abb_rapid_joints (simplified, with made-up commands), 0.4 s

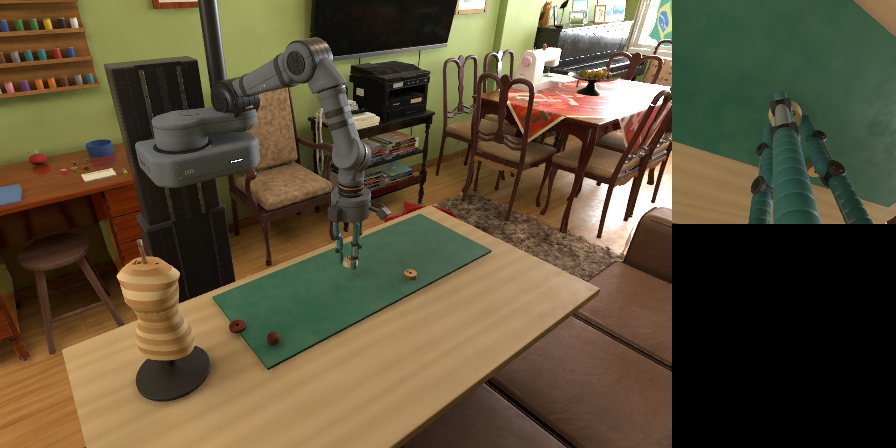R joints -81 62 58 99 -7 26 119, 450 275 867, 0 0 -100, -96 29 0, 36. Torso joints 865. Base. Camera 1221 -324 1526, -71 51 -49, 58 81 -1
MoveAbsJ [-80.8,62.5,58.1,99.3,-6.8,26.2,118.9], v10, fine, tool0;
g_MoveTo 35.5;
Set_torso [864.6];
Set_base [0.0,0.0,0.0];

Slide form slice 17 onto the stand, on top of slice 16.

MoveAbsJ [-80.1,62.4,57.5,99.7,-6.9,26.4,116.7], v20, fine, tool0;
g_MoveTo 25.7;
